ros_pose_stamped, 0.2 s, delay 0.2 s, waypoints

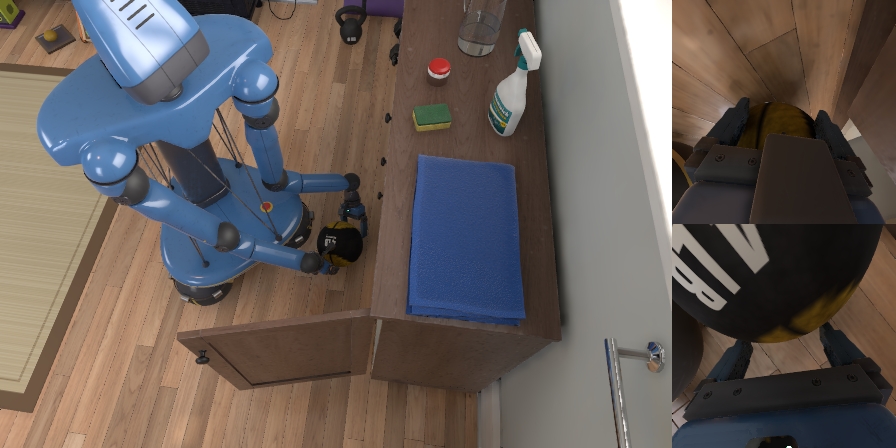R 340 231 77, -15 42 -89, 96 28 -3, 94. L 293 414 76, 46 -27 -84, 88 28 39, 94. Camera 1007 -163 1836, -39 27 -88, 60 80 -3
right_pose: {position: {x: 0.3397, y: 0.2306, z: 0.0769}, orientation: {x: -0.586, y: -0.777, z: -0.126, w: 0.194}}
right_gripper: {position: 0.0940}
left_pose: {position: {x: 0.2929, y: 0.4136, z: 0.0759}, orientation: {x: 0.597, y: 0.752, z: 0.038, w: 0.277}}
left_gripper: {position: 0.0940}

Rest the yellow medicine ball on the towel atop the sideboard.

right_pose: {position: {x: 0.3430, y: 0.2382, z: 0.1124}, orientation: {x: -0.580, y: -0.770, z: -0.137, w: 0.228}}
left_pose: {position: {x: 0.3049, y: 0.3900, z: 0.1117}, orientation: {x: 0.586, y: 0.757, z: 0.037, w: 0.287}}
